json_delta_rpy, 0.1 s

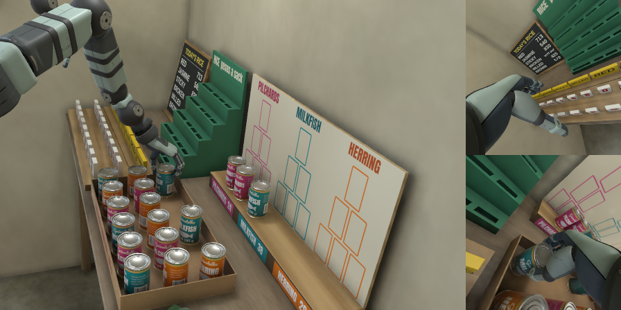R 547 -205 77, 0 -1 -100, 68 -73 1, 47, tips 13 10 105, 18 69 106, 3 70 105, -11 64 102. L 538 178 307, 0 0 -100, -100 0 0, 81, tips 13 10 103, 18 -89 104, 3 -89 105, -11 -90 102. Base. Camera -260 -990 669, 75 52 -42, 61 -79 11

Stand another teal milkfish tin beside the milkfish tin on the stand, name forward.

{"right": {"position": {"x": 0.0, "y": 0.6, "z": -0.2}, "grip": 0.38, "thumb": {"thumb_x": 0.2, "thumb_y": 1.3, "thumb_z": -0.9}, "index": {"index_x": -0.7, "index_y": -1.0, "index_z": -1.0}, "middle": {"middle_x": -0.4, "middle_y": -1.9, "middle_z": -0.9}, "ring": {"ring_x": 0.0, "ring_y": -1.2, "ring_z": 0.0}}}
